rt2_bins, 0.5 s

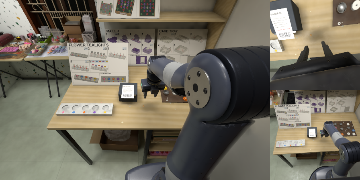R 464 15 135, 16 1 -99, 5 -100 -1, 47. Base. Head -6 45. Camera 21 145 632, 70 -7 -71, -10 -99 0

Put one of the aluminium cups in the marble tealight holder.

0 183 55 106 127 118 131 147 128 128 128 128 128
